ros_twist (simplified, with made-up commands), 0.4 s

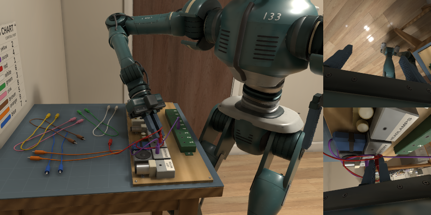R 335 -122 66, 10 71 -70, -99 13 -1, 10. L 379 334 227, 0 0 -100, 0 -100 0, 110. Base. Camera 862 368 444, -68 -63 -37, -69 72 5

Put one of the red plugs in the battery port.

right_twist: {linear: {x: 0.003, y: -0.043, z: 0.002}, angular: {x: 0.00, y: 0.00, z: 0.00}}
right_gripper: {position: 0.000}
left_twist: {linear: {x: 0.000, y: 0.000, z: 0.000}, angular: {x: 0.00, y: 0.00, z: 0.00}}
left_gripper: {position: 0.110}
cmd_vel: {linear: {x: 0.000, y: 0.000}, angular: {z: 0.000}}
